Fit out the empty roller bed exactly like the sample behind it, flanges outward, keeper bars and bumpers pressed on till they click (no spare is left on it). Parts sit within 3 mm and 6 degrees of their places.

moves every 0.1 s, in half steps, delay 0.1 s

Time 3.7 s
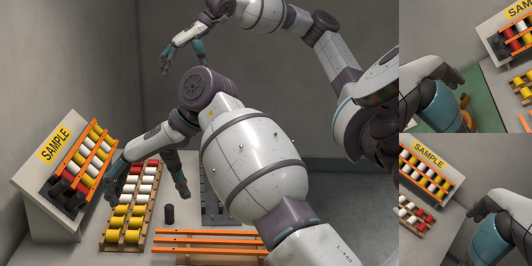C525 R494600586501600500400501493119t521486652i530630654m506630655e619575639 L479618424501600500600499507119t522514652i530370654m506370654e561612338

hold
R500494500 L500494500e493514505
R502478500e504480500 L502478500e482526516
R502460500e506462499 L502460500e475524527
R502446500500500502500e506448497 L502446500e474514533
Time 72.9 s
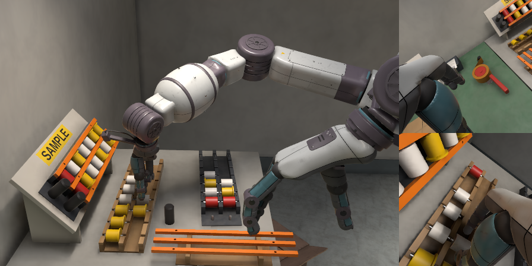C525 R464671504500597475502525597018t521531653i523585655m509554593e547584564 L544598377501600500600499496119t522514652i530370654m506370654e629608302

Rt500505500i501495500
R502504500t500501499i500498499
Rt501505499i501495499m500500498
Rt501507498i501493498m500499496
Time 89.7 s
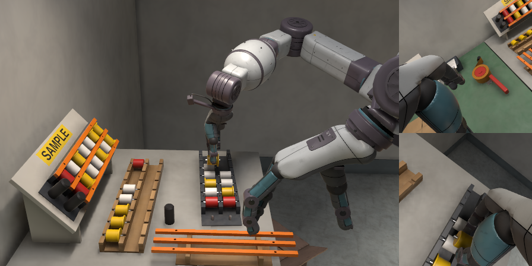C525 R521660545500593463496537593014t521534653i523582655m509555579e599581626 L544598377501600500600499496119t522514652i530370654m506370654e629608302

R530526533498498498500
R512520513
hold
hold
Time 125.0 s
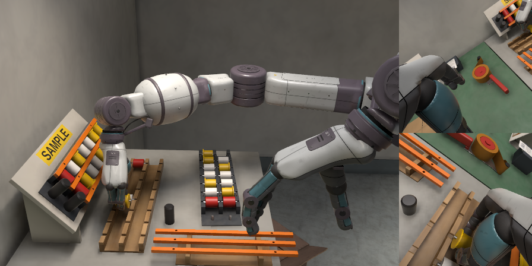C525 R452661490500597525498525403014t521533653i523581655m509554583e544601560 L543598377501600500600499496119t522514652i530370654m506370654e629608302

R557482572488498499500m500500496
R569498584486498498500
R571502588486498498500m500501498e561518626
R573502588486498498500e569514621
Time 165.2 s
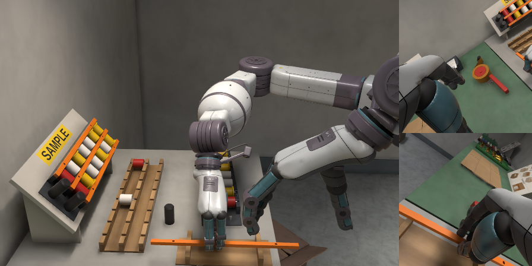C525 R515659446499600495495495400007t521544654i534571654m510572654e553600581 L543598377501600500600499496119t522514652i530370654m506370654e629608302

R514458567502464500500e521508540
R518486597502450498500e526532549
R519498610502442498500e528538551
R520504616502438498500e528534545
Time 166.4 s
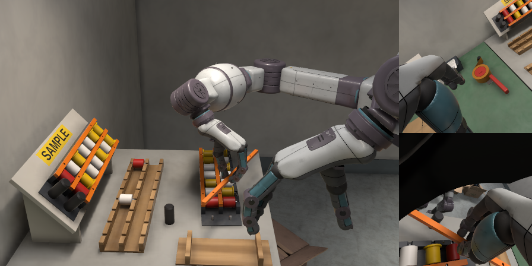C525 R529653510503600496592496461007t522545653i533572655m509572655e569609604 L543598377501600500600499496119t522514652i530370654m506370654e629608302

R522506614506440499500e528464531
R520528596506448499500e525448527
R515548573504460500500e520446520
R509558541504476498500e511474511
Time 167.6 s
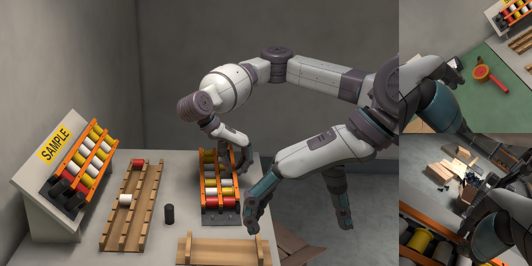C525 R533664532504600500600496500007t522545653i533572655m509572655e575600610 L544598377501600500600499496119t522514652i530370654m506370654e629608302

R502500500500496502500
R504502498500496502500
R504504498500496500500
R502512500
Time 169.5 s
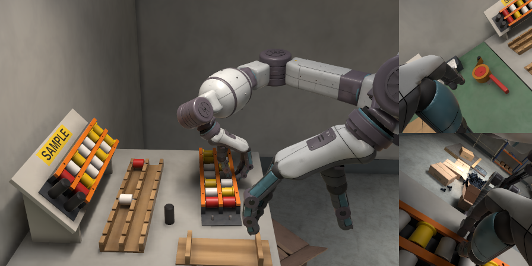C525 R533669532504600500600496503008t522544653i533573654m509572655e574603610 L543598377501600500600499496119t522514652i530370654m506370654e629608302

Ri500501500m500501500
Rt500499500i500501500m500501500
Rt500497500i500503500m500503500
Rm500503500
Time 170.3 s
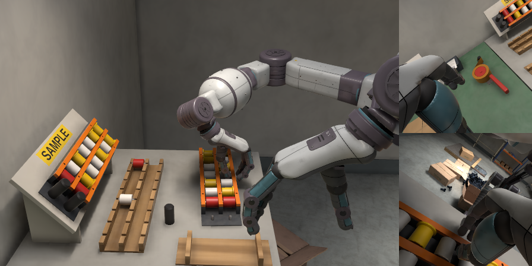C525 R533668532504600500600496503016t522540654i533576655m509577655e574603610 L543598377501600500600499496119t522514652i530370654m506370654e629608302

R500484500
R500482500
R500488500
R500494500
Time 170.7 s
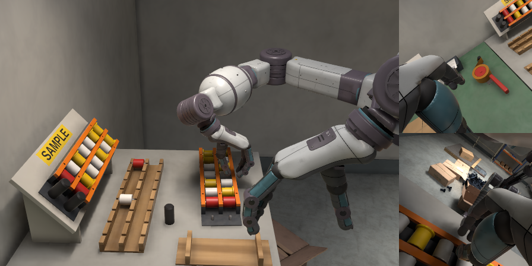C525 R533665532504600500600496503015t522540654i533576655m509576655e574602610 L543598377501600500600499496119t522514652i530370654m506370654e629608302

R500498500
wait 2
R498502500500500504500t500503500i500498500m500497500
R496504500t500506500i500495500m500494500
R496504500501502506500i500495500m500494500e502490502
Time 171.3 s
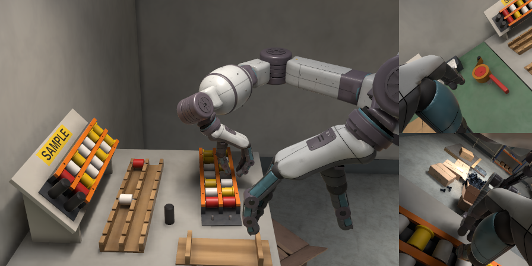C525 R533665532502600500600498503013t522541654i533575655m509574655e574602610 L543598377501600500600499496119t522514652i530370654m506370654e629608302

R496504500501502506500t500506500i500495500m500494500e502490502
R496504500t499505500i500495500m500494500
R496510500t499505500i500494500
R496516500t500502499i500498499m500498499
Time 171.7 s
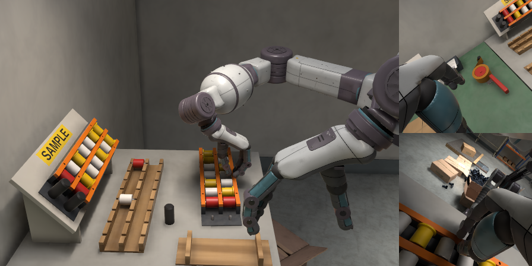C525 R532666532500600501600500502000t521548654i534568655m509566655e574601610 L544598377501600500600499496119t522514652i530370654m506370654e629608302

R496524500t501507498i499496499m499496499
R494530501t501512496i499494498m499494497
R492534501t501515495i499492498m499493497
R490536499t500506498i499496499m500497499
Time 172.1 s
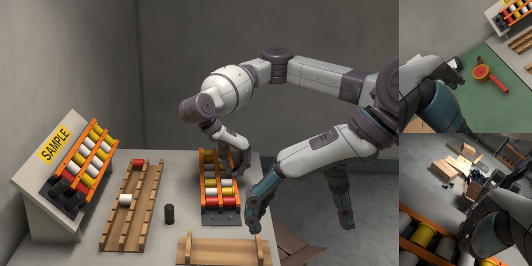C525 R532667532500600501600500502000t522553653i534566654m509564654e574601610 L544598377500600500600500496119t522514652i530370654m506370654e629608302

Rt500501500i500499500m500499500
R490528501
R492516501
R494498503
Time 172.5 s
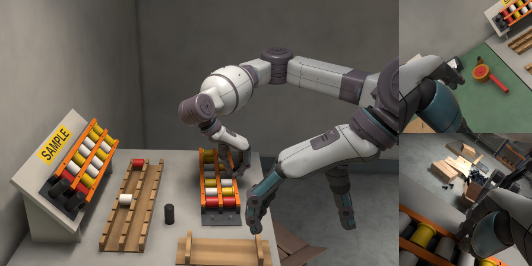C525 R532667532500600502600499502000t522552653i534566655m509564654e574602610 L544598377500600500600500496119t522514652i530370654m506370654e629608302

R498480502t500502499e509486509
R502470502
R506472499
hold
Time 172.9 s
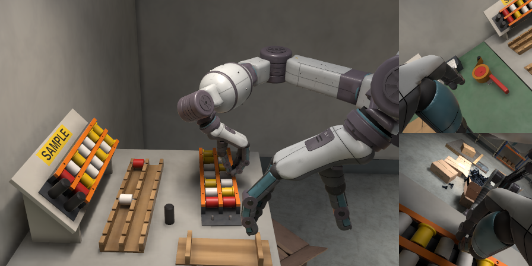C525 R532663532500600501600500502000t522552653i534566655m509564655e575599611 L543598377501600500600499496119t522514652i530370654m506370654e628608302

R500498500t500503499i499498499
hold
hold
R507486493m500499499
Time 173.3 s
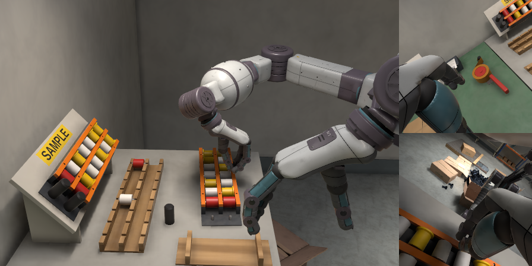C525 R532662532500600501600500502000t522552653i533565654m509564655e575599611 L543598377501600500600499496119t522514652i530370654m506370654e629608302

R516474482t500496500i500505500m500505500
R535476457t500485501i501513501m500515500
R552488433t500477501i501520501m501522501e484490482
R565496420500500498500t500480500i500518500m500519500e477488473
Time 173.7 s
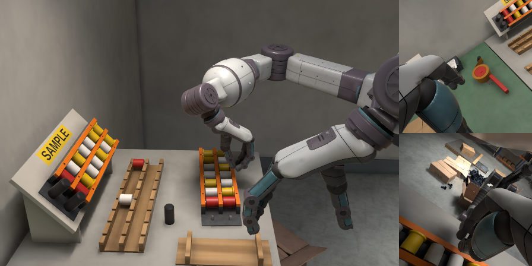C525 R537658526499600501600501502010t522543653i534573655m509574654e573598609 L544598377501600500600499496119t522514652i530370654m506370654e629608302

R563500422e477492473 Le498502500
R549502442
R528502466t500499500
R510498487
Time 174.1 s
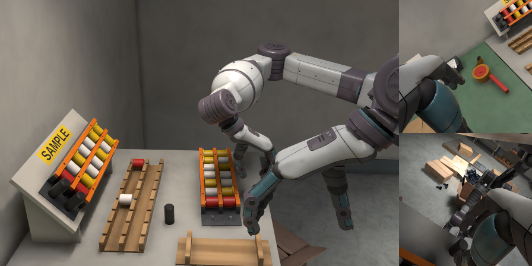C525 R548658512499600501600501502040t522528653i534588655m509588654e569596605 L544598377501600500600499496119t522514652i530370654m506370654e628609302

hold
R500500500500500498500
R500502500
hold
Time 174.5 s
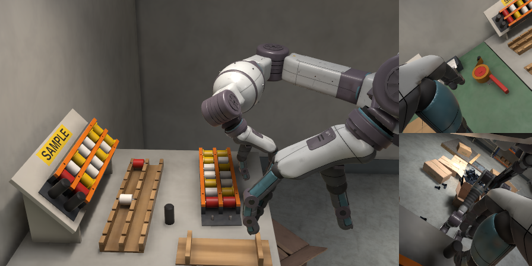C525 R549658511500600501600500502040t522528653i534588655m509589654e569597604 L544598377501600500600499496119t522514652i530370654m506370654e628608302

R500504498
R500510498
R502524500
R502536500t500502500i500498500m500498500
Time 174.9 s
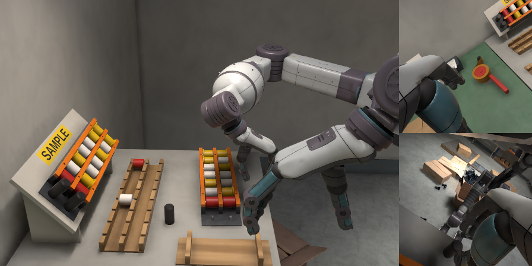C525 R549659511500600501600499502040t522528653i534588655m509589654e569598604 L543598377501600500600499496119t522514652i530370654m506370654e628608302

R500542500t500505500i500495500m500495500e498514498
R500540500t500505500
R500526500t500505500i500495500m500495500
Rt500504500i500495500m500495500
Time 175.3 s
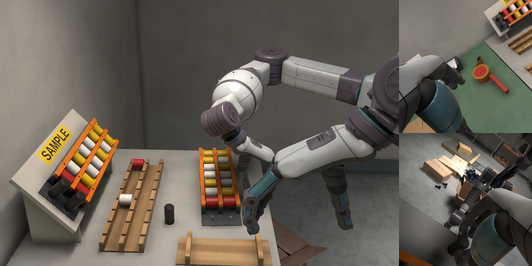C525 R549667511501600501600499502031t522532653i534583655m509584654e568601604 L543598377501600500600499496119t522514652i530370654m506370654e629608302

R500502500t500504500i500495500m500495500
Rt499504500i500495500m500495500
Rt499504500i500495500m500495500
Rt500499500i500500499m500495500
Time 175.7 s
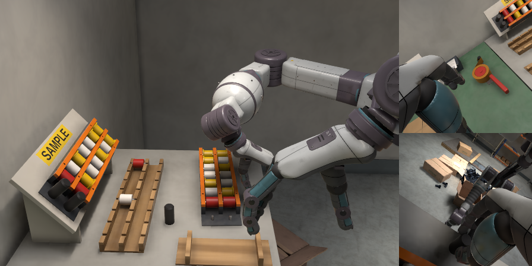C525 R549668511500600501600499502022t521536653i534578655m509578655e568601604 L543598377501600500600499496119t522514652i530370654m506370654e629608302

Rt500504499i500498499m500499499
Rt501514496i499494498m500496497
Rt502519495i499491498m500494497
Rt502517495
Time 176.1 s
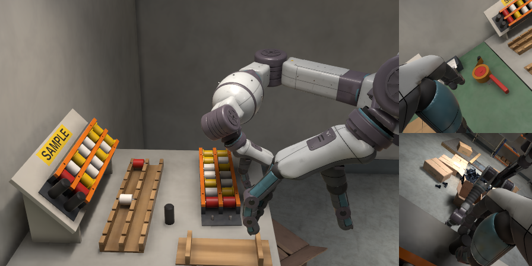C525 R549668511500600501600500502019t521538653i534577654m509577654e568601604 L543598377501600500600499496119t522514652i530370654m506370654e629608302

hold
R500490500t501515496
R500474500m499493497
R500444500
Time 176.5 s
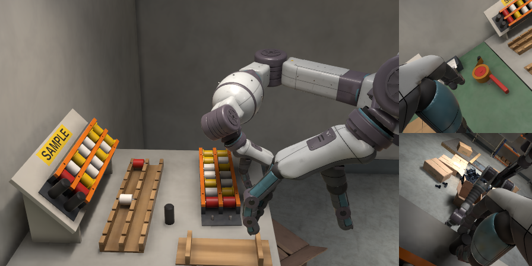C525 R549667511501600501600499502018t521538653i534577655m509577654e569601604 L543598377501600500600499496119t522514652i530370654m506370654e629608302

R498420498e502458498
R487420490
R471438477t502517495i498490497m500492497
R447466462t503520494i498489497m500491497
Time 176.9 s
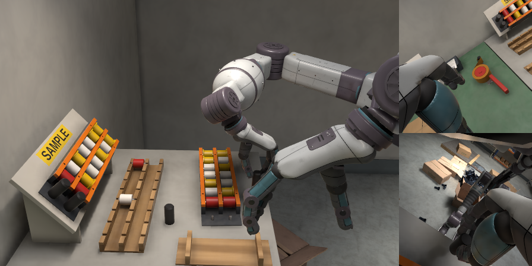C525 R547652510500600501600500502018t521538653i534577655m509577654e567594602 L544598377501600500600499496119t522514652i530370654m506370654e628609302

R425488449t503521493m500490496e452490433
R416502440t503522493i498488496m499490496e446494422
R414502436e448498418
R414502436e452500417
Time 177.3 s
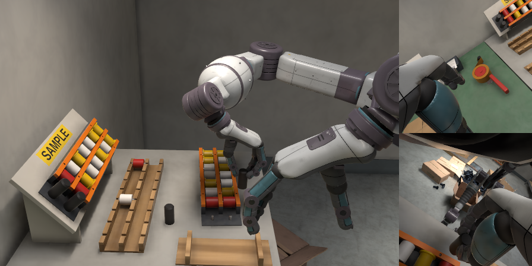C525 R533649500501600501600499502017t522539653i534577655m509576654e557593587 L543598377501600500600499496119t522514652i530370654m506370654e628609302

R416506440e456502417
R432530450e466512432
R449550462
R471552479
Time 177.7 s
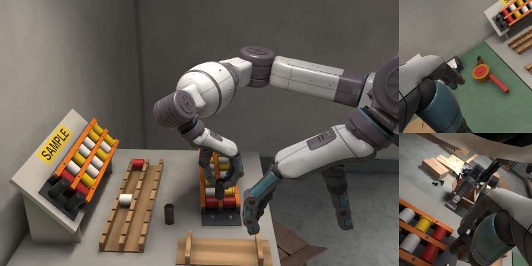C525 R517653488502600501600498502017t521539653i534576655m508576654e549595573 L543598377501600500600499496119t522514652i530370654m506370654e628608302

R487538493
R498520500
R502508502
hold
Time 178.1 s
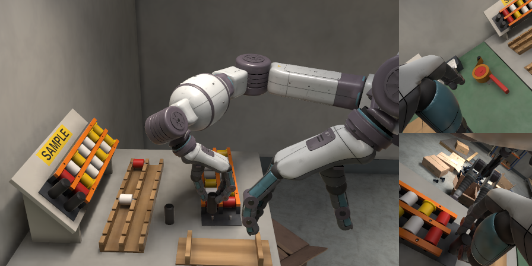C525 R514659487501600501600499502017t522539653i534576655m508576654e548598571 L543598377501600500600499496119t522514652i530370654m506370654e629608302

hold
R500502498502500498500
R500502498503500496500
R500508498506500497500
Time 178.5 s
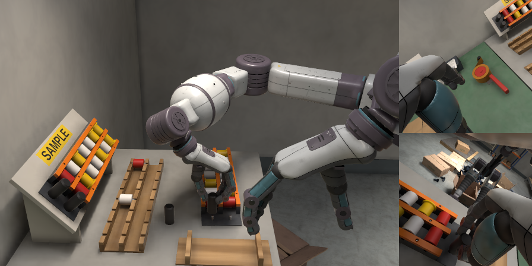C525 R515660486502600502600498502017t521539653i534576655m508576654e548598570 L543598377501600500600499496119t522514652i530370654m506370654e629608302

R500516498504500498500
R500524498e497506494
R500526500
R500522500
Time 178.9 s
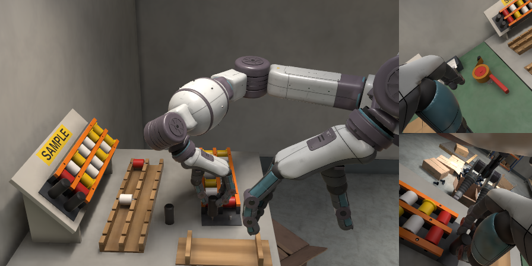C525 R515663486503600504600497502017t521539653i534576655m508576654e547600569 L543598377501600500600499496119t522514652i530370654m506370654e628609302

R500518500
R500512500
R500508500
R500510500
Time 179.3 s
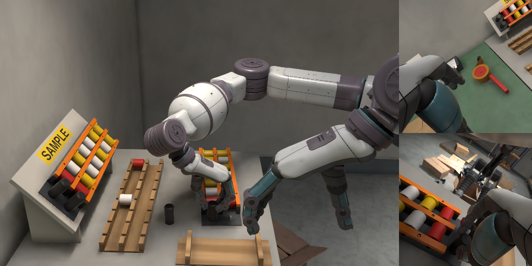C525 R515667486503600504600497502017t521539653i534576655m508576654e547601569 L543598377501600500600499496119t522514652i530370654m506370654e628609302

R500516500
R500522500
R500528500
R500528500
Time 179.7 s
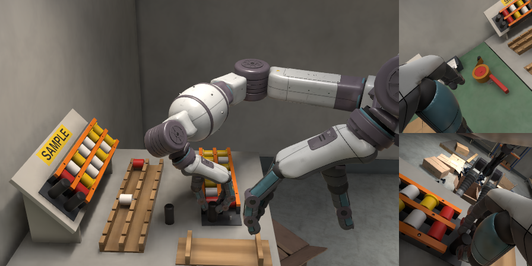C525 R515667486503600504600497502016t522539653i534576654m508575653e547602569 L544598377501600500600499496119t522514652i530370654m506370654e628609302

R500530500
hold
hold
hold
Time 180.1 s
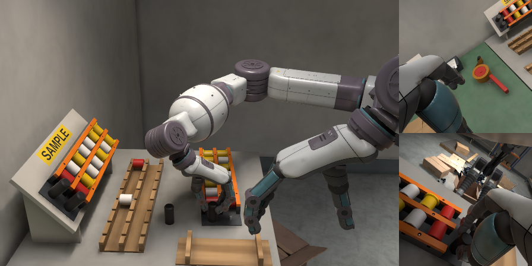C525 R515668486503600504600497502016t522539653i535576654m508575653e547603569 L544598377501600500600499496119t522514652i530370654m506370654e628609302

R500522500
R500518500e500502500
R500510500e500496500
R500500500
R500496500
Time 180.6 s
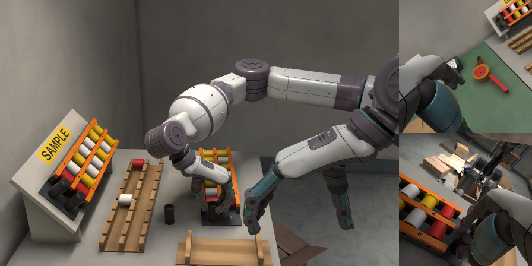C525 R515667486503600504600497502016t522539653i535577654m508575653e547602569 L544598377501600500600499496119t522514652i530370654m506370654e628609302

R500494500
Rt501515496i498492498m500495498
Rt501517495i497491497m500494497
Rt502519494i497489497m500492497
Rt502521493i497488496m500491496
Rt502516495i498491497m500493497
R500498500t501505499i500497499m500498499
R500500500t500499500i500501500m500501500
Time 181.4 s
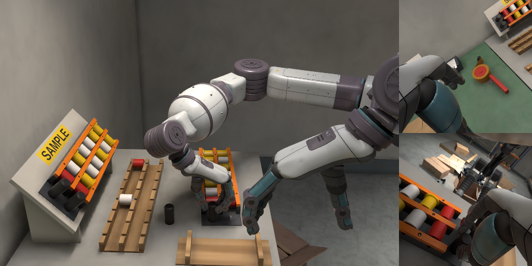C525 R515667486503600504600497502018t522538653i535578655m508576654e547602569 L543598377501600500600499496119t522514652i530370654m506370654e628609302

hold
Rt500499500i500501500m500501500
Rt500499500i500501500m500501500
Rt500497500i500503500m500503500
Rt500493500i499507500m500508500
Rt500495500m501510500
Ri499503499m501506500
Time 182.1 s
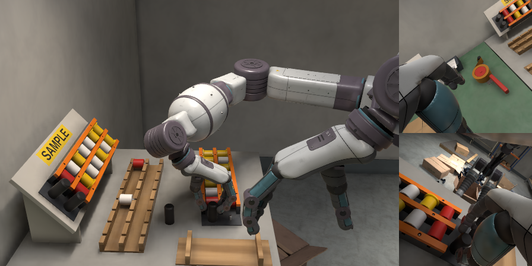C525 R515667486503600504600497502033t521531653i534585655m508584654e547602569 L543598377501600500600499496119t522514652i530370654m506370654e628609302

R500498500m501501500
R500484500t500497500i500502500m500502500
R498468500500502500500
R484456500500508500500t500497500e500478496
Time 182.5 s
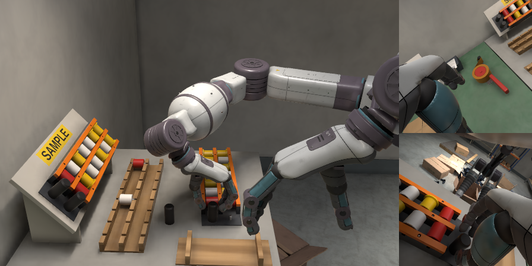C525 R514664486503600504600497502038t521529653i533587655m509587654e547600569 L543598377501600500600499496119t522514652i530370654m506370654e628609302

R468458498500516502500e499474492
R445472499498528502500e497486490
R427490499498536502500e494498485
R417502500498540502500e494506483
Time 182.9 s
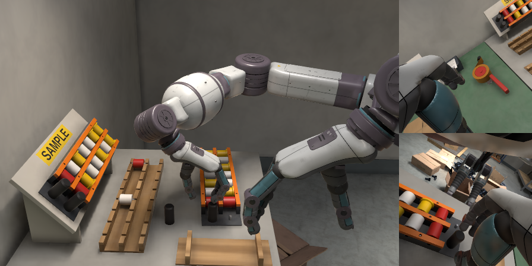C525 R505658486503600503599497484040t521528653i534588655m509588654e547598567 L544598377501600500600499496119t522514652i530370654m506370654e628609302

R417502498497540504500e492508481
R421502497497538504500e494504481
R427500499498536504500
R445498499498526504500
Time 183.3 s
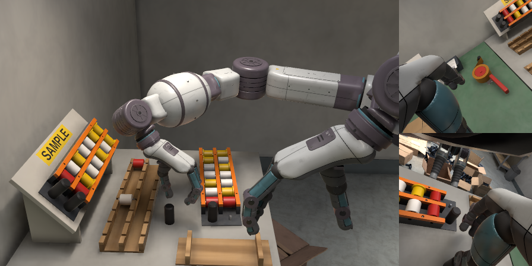C525 R488658486502600501591498458040t521528653i534588655m509588654e545599562 L543598377501600500600499496119t522514652i530370654m506370654e629608302

R470502500500516504500
R488502499
R496500500
hold
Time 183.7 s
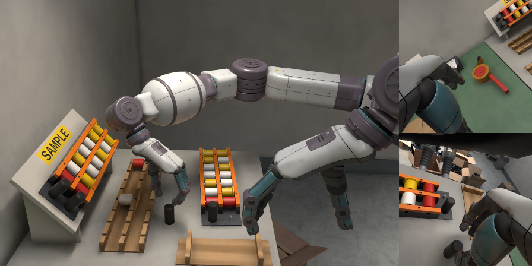C525 R484658486501600501588500452040t521528653i534588655m509588654e544599561 L543598377501600500600499496119t522514652i530370654m506370654e629608302

hold
R500506500498500502500
R502512500
R502524500
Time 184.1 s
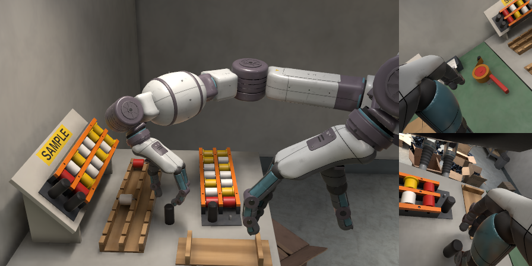C525 R484659486500600500588500452040t521528653i534588655m509588654e545600562 L543598377501600500600499496119t522514652i530370654m506370654e629608302

R500534498t500502500i500498500m500499500
R500540498t500505500i500495500m500496500e500516500
R500538500i500495500e498512498
R500524502t500504500i500495500m500496500
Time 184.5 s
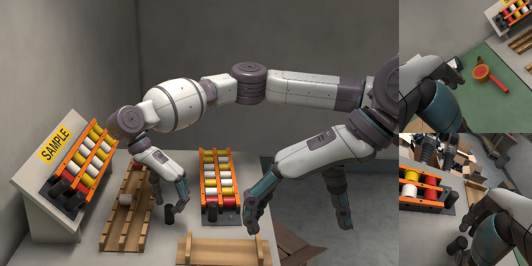C525 R484667485500600500588500452032t521532653i534584655m509585654e545603562 L543598377501600500600499496119t522514652i530370654m506370654e628609302

R500512500t500503500i500495500m500496500
Rt500503500i500495500m500496500
R500502500t500503500i500494500m500496500
Rt500504500i500494500m500496500
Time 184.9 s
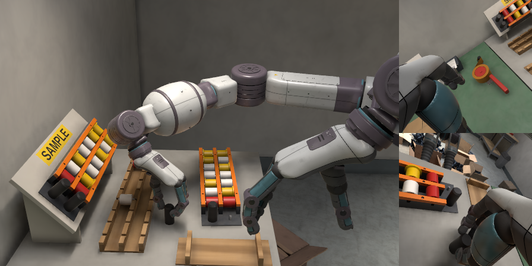C525 R484668485500600500588500452024t521535653i534578655m509580654e544604562 L544598377501600500600499496119t522514652i530370654m506370654e628608302

Rt500501500i500499499m500496500
Rt500499500i500500499m500496500
Rm500496501
Rt500502500m500501500
